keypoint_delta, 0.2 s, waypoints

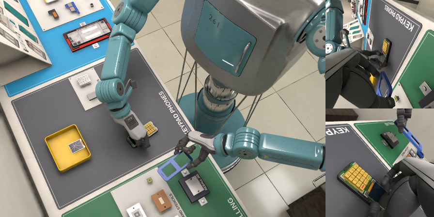R -26 1139 469, 0 100 0, 64 0 -77, 24, tips 16 19 107, 16 73 108, 6 43 67. L 120 1058 372, -51 76 -40, 63 0 -78, 27, tips 15 -18 124, 15 -74 125, 6 -46 62. Base. Camera 1145, 5 89 46, 100 -5 0

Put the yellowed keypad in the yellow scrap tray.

R501495501495501502501501495t500500500i500500500m500500500 L500500500490500512510500488t501482496i502517496m500500500 B500500500
